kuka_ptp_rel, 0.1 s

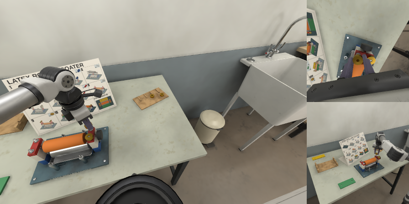R joints -89 111 83 122 69 84 -153, 602 163 155, 0 0 -100, -87 -50 0, 28. Torso joints 606. Base. Head -15 45. Camera 248 -22 580, 68 -19 -71, -27 -96 0

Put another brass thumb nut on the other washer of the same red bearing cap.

PTP_REL {A1 0.21, A2 -0.15, A3 0.40, A4 0.01, A5 0.32, A6 -0.23, A7 -0.11}
GRIP(16.0)
